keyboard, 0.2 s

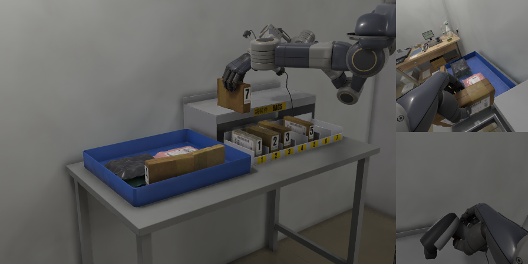R 311 302 1994, -55 77 34, 7 -36 93, 37, tips 14 17 124, 21 69 125, 4 70 125, -12 70 122, -28 67 109. L 128 348 1699, -18 94 29, 85 0 53, 34, tips 15 -17 124, 21 -66 126, 4 -66 125, -12 -66 122, -27 -65 110. Base. Camera 1461, 0 30 95, 100 1 0

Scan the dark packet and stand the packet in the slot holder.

R> a2 s2 x15 thumb 1 1 0 ring 0 1 0 L> a2 s1 x15 B -3 -6 -0.2
